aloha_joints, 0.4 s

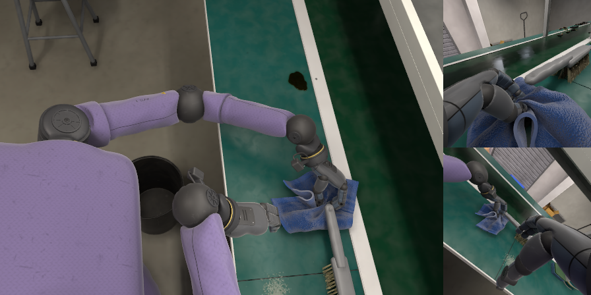R joints 139 15 -81 109 -97 99 -88, 523 -5 944, 0 0 -100, 100 0 0, 83, tips 17 -11 104, 26 92 107, 7 92 107. L joints 91 25 -57 69 82 -57 21, 747 81 771, -16 -53 -83, -93 36 -6, 2, tips 19 -28 105, 26 -46 107, 7 -46 107. Torso joints 89. Camera 415 -281 1767, 9 48 -87, 99 -13 3
[1.583, 0.434, -0.988, 1.208, 1.431, -0.995, 0.368, 0.02, 0.019, -0.028, 0.105, 0.026, -0.046, 0.107, 0.007, -0.046, 0.107, 2.419, 0.262, -1.420, 1.899, -1.695, 1.723, -1.528, 1.00, 0.017, -0.011, 0.104, 0.026, 0.092, 0.107, 0.007, 0.092, 0.107, 0.089]

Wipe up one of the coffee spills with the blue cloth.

[1.551, 0.511, -0.942, 1.221, 1.485, -1.024, 0.286, 0.00, 0.022, -0.061, 0.088, 0.026, -0.023, 0.091, 0.007, -0.032, 0.099, 2.420, 0.262, -1.420, 1.898, -1.695, 1.723, -1.528, 1.00, 0.017, -0.011, 0.104, 0.026, 0.092, 0.107, 0.007, 0.092, 0.107, 0.089]
